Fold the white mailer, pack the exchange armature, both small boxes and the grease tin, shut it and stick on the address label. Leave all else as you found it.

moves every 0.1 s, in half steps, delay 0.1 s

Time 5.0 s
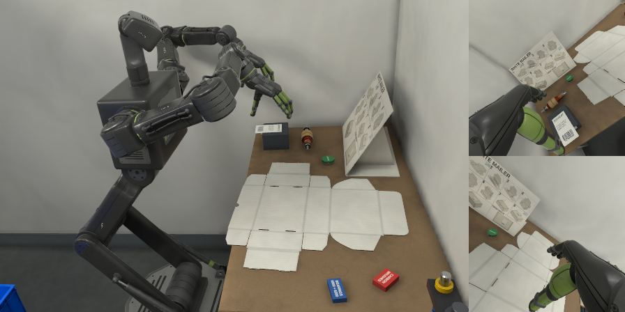C529 R515638569501600500598500481096t515488623i521606624m504606625r487607622l472604602e478596497 L506646660501600500402501519096t515512623i521394624m504398625r487395622l472396602e415602702

Lm502540454r502553451l507562471
Li498500500m502517465r502525452l505540452
Lr501504473l502513463
Ll500499483
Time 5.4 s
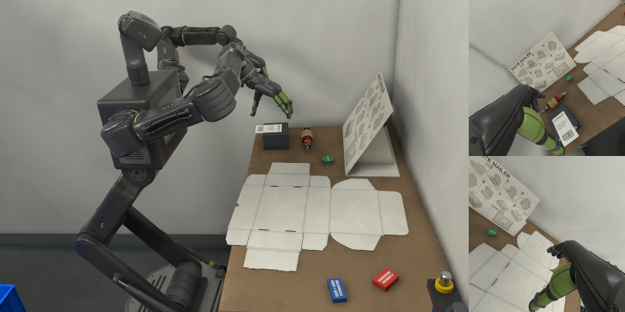C529 R515638569501600500598500481096t515488623i521606624m504606625r487607622l472604602e478596497 L506646660501600500402501519072t515512623i516396624m506455580r489460576l479462577e415602702

hold
Rm500499500 Lr500500499l500499498
Ri498500500m500485500r500492501l500499501
Ri496500500m500453485r500462496l502480507
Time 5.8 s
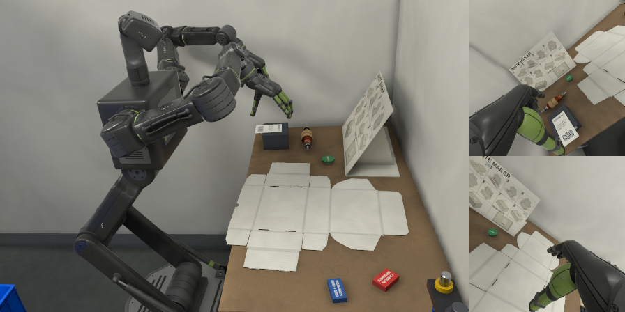C529 R515638569501600500598500481096t515488623i521606624m504606625r487607622l472604602e478596497 L506646660501600500402501519072t515512623i515394624m506457575r490460567l478461561e415602702

Ri495500500m501445465r502437471l505448498
Rm502459453r502448450l507438471
Ri498500500m502483465r502475452l505460452
Rr501496474l502487464
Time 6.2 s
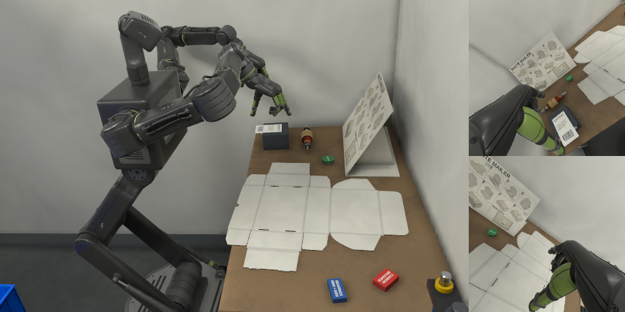C529 R515638569501600500598500481073t515488623i516604624m505548591r489544593l477551599e478596497 L506646660501600500402501519072t515512623i515394624m506457575r490460566l478461560e415602702

Rl500500483
Rl500501496
Rr500500498l500501497
R497500500502500501500
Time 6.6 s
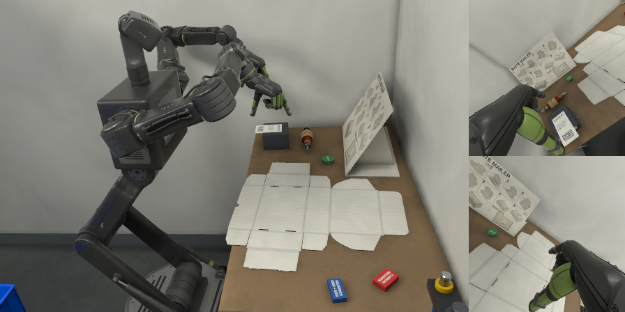C529 R515638569501600500598500481072t515488623i515606624m506543575r490540567l478538561e478596497 L506646660501600500402501519072t515512623i515394624m506457575r490460566l478461560e415602702

R492506504505498507500r500500499
R486510507508496512500
R483514512511496515500e502508494
R476516517516496518500e502508494
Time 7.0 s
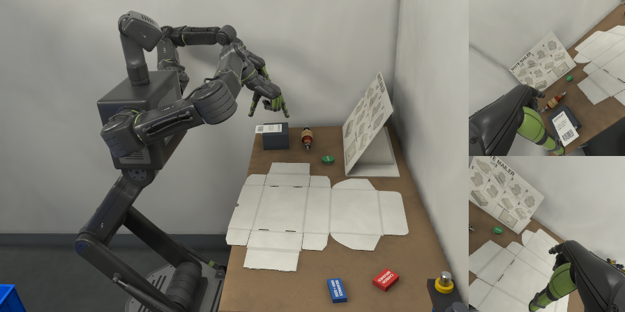C529 R513640571494600504598506483072t515488623i515606624m506543575r490540566l478539560e478597496 L506646660501600500402501519072t515512623i515394624m506457575r490460566l478461560e415602702

R471518520519496524500e504516493
R464518525523494529500e505522491
R459516528526494532500e505526488
R453512532530494535500e504528485
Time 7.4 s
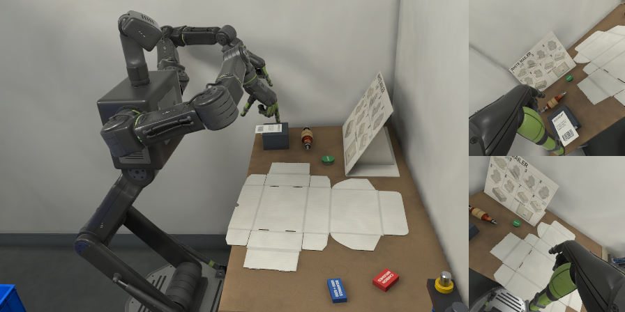C529 R506644577475595519596527489072t515488623i515606624m506543575r490540566l478539560e479601495 L506646660501600500402501519072t515512623i515394624m506457575r490460566l478461560e415602702

R451506535536496538500e503532484
R448496538541496541500e503534484
R447486539543498546500e503538484
R450470539546500548500e501540483
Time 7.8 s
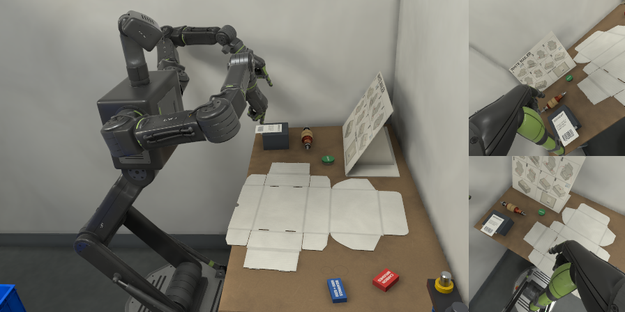C529 R494644586448575541583555504072t515488623i515606624m506543575r490540566l478539560e479607491 L506646660501600500402501519072t515512623i515394624m506457575r490460566l478461560e415602702

R455458538551504552500e500544482
R464442535554508554500e496546476
R474430528557510557500e495548478
R489418520558514558500e492554475
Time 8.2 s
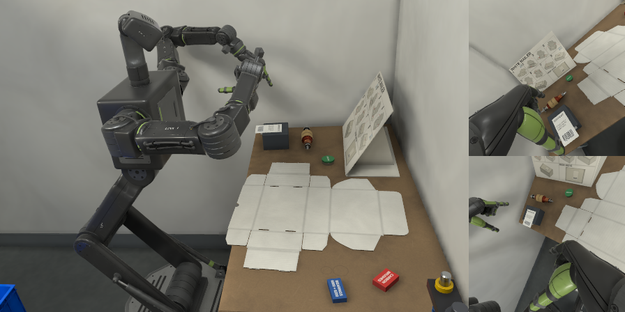C529 R485635594430537561560576524072t515488623i515606624m506543575r490540566l478539560e479616486 L506646660501600500402501519072t515512623i515394624m506457575r490460566l478461560e415602702

R509408508559518561500e492552478
R531406494559522564500e488552477
R552406481559526567500e485556477
R574416463557530570500e482558478
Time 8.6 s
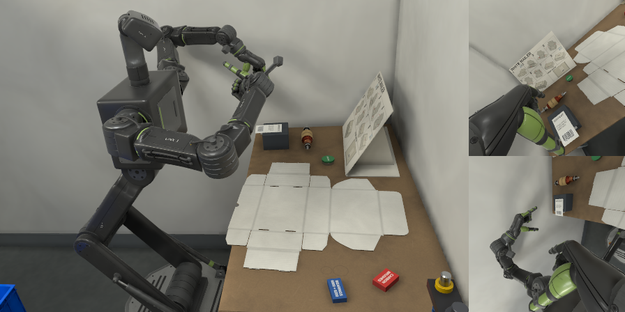C529 R489610596440467573525579556072t515488623i515606624m506543575r490540566l478539560e477627481 L506646660501600500402501519072t515512623i515394624m506457575r490460566l478461560e415602702

R594428445554532573500e479556478
R611446431552536576500e475556477
R625472417547536578500e472554477
R631502406543536580500e469554477
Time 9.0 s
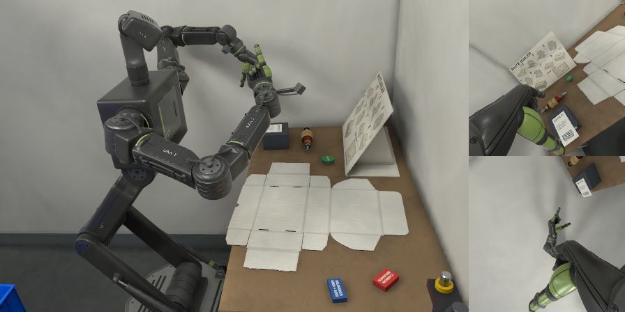C529 R509596586483423562505562578072t515488623i515606624m506543575r490540566l478539560e473639476 L506646660501600500402501519072t515512623i515394624m506457575r490460566l478461560e415602702

R633532397541536583500e468552479
R624562393538534586500e466552482
R612590392535530586500e463550482
R598616394531528588500e463546482
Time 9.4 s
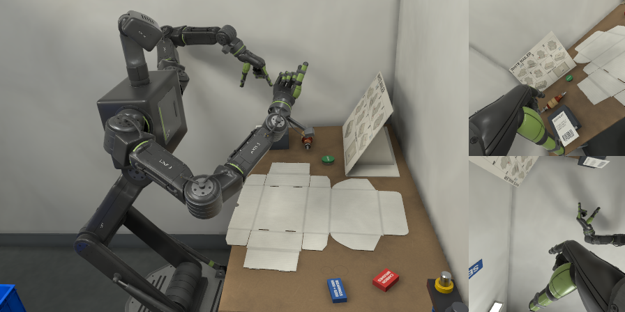C529 R544604560555422529497533594072t515488623i515606624m506543575r490540566l478539560e466649471 L506646660501600500402501519072t515512623i515394624m506457575r490460566l478461560e415602702

R581636398529524588500e461542484
R561650403526522588500e463536485
R545658405523522592500e466526485
R529660408519520596500e475516487
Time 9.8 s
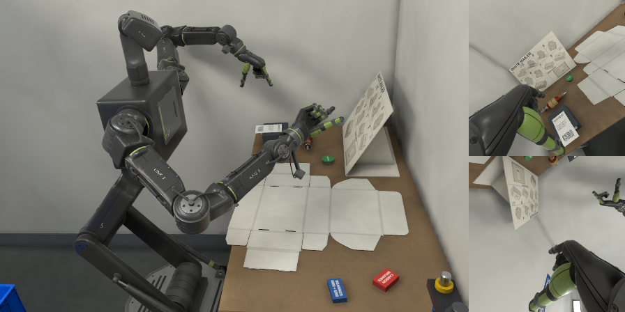C529 R563637538596471504500511599072t515488623i515606624m506543575r490540566l478539560e458658467 L506646660501600500402501519072t515512623i515394624m506457575r490460566l478461560e415602702

R511642414518518592500e485502487
R495622421515516585500e490496490
R482604428515516580500
R467586436516514572500
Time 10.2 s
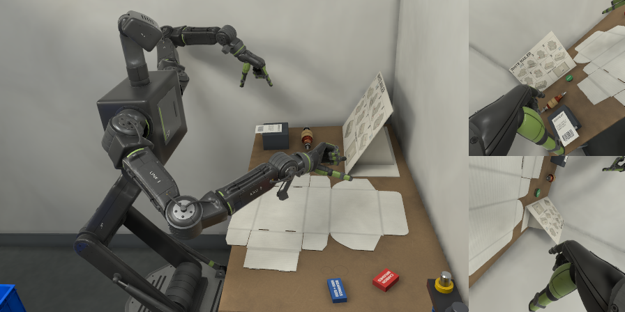C529 R564670519593537492509501600072t515488623i515606624m506543575r490540566l478539560e453659464 L506646660501600500402501519072t515512623i515394624m506457575r490460566l478461560e415602702

R456570443517510568500
R450556454516508565500
R445542463516506560500
R443528469515506554500
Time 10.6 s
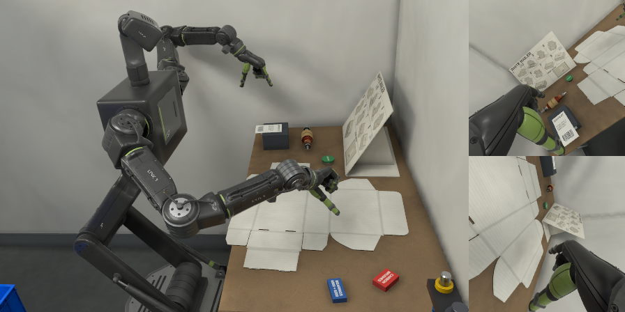C529 R554687508562578493517496599072t515488623i515606624m506543575r490540566l478539560e453656462 L506646660501600500402501519072t515512623i515394624m506457575r490460566l478461560e415602702

R442518473515504548500
R445510478516502544500
R448504481515502538500
R453498485513500534500
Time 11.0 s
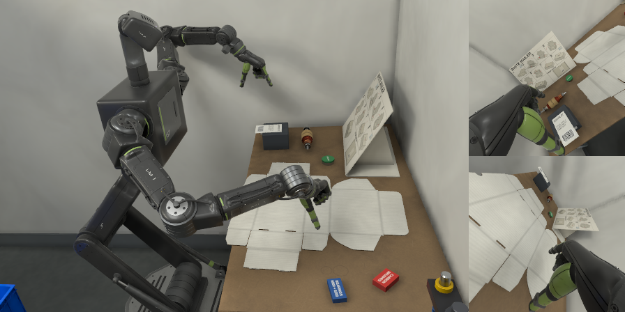C529 R541691503531595502521491597072t515488623i515606624m506543575r490540566l478539560e452653460 L506646660501600500402501519072t515512623i515394624m506457575r490460566l478461560e415602702

R459494487511498530500
R465492489511498525500
R471492492509500520500
R477494494507500516500
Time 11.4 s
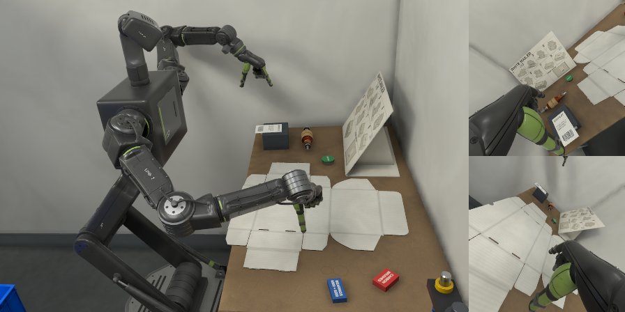C529 R532691501511599511523487597072t515488623i515606624m506543575r490540566l478539560e451652459 L506646660501600500402501519072t515512623i515394624m506457575r490460566l478461560e415602702

R483494496504498511500
R488494498502498507500
R494496498
hold
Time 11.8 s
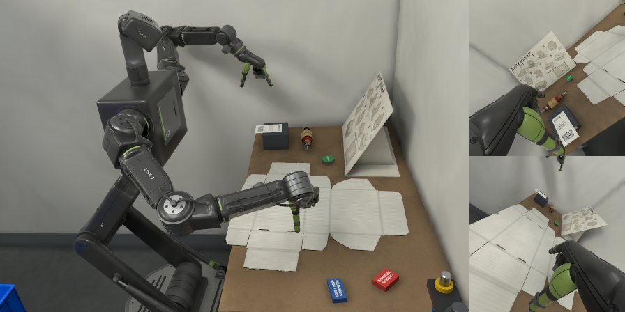C529 R528690500503599513523486596072t515488623i515606624m506543575r490540566l478539560e451652459 L506646660501600500402501519072t515512623i515394624m506457575r490460566l478461560e415602702

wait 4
R497498500
hold
hold
R501504498t500502501i500498501 L511514478498516499500t500498501i500502501
R504512498t500512501i500489501 L527528455497532497500t500488501i500511501
R506516499t500512501i500488501 L536536447497538497500i500512501
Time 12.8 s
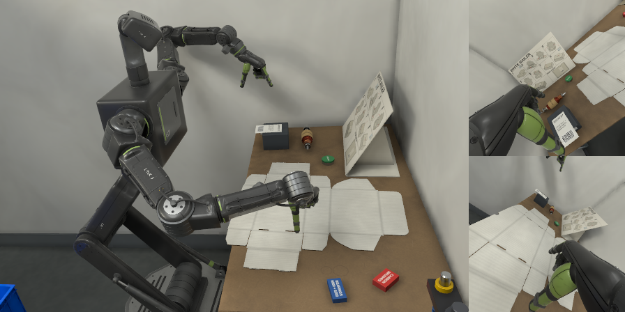C529 R528690500503599513523486596071t515488623i515605624m506543575r490540566l478539560e451652459 L507647658501600499403501523071t515512623i515395624m506457575r490460566l478461560e417603702

R506516499t500513501i500488498 L535536448497536497500t500487501i500512498
R504514498i500488488 L533536447497536497500i500512488
R504512498t500503498i501486483 L533534447497538497500t500497498i500514483
R504512498t500506493i501490486 L532532449497538497500t500494493i501510486
